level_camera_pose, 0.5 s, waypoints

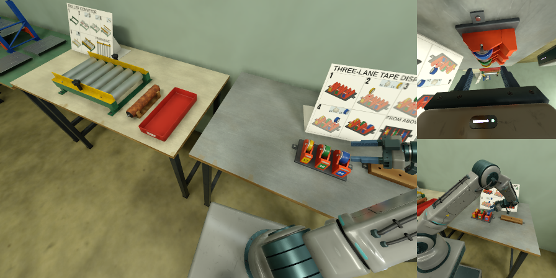R 546 562 348, -74 57 37, -45 0 -89, 64. Base. Camera 664, 0 81 58, 100 0 0
R637641337426557537455500411064 B500500500

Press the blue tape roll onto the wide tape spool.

R639622322426557536456500410064
